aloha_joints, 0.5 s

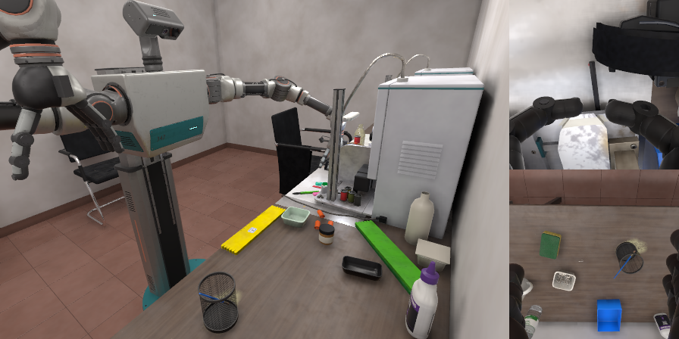R joints 170 87 -131 134 122 -115 -37, 345 -453 409, 0 0 -100, 0 100 0, 126, tips 0 -75 145, 23 74 147, 0 74 147, -23 74 147. L joints 88 64 -121 56 -71 63 62, 556 612 51, 0 0 -100, 28 96 0, 18, tips 0 18 129, 23 -102 129, 0 -17 131, -23 -102 129. Torso joints 683. Base. Camera 848 -655 538, -49 79 -37, 86 51 -5
[1.533, 1.114, -2.111, 0.980, -1.240, 1.093, 1.078, 0.14, 0.000, 0.018, 0.129, 0.023, -0.102, 0.129, 0.000, -0.017, 0.131, -0.023, -0.102, 0.129, 2.972, 1.525, -2.279, 2.346, 2.129, -2.009, -0.644, 1.00, 0.000, -0.075, 0.145, 0.023, 0.074, 0.147, 0.000, 0.074, 0.147, -0.023, 0.074, 0.147, 0.683, 0.000, 0.000, 0.000]

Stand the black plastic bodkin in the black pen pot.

[1.414, 1.063, -2.092, 0.900, -1.187, 1.017, 1.036, 0.14, 0.000, 0.018, 0.129, 0.023, -0.102, 0.129, 0.000, -0.017, 0.131, -0.023, -0.102, 0.129, 2.973, 1.527, -2.278, 2.347, 2.129, -2.010, -0.643, 1.00, 0.000, -0.075, 0.145, 0.023, 0.074, 0.147, 0.000, 0.074, 0.147, -0.023, 0.074, 0.147, 0.683, 0.000, 0.000, 0.000]
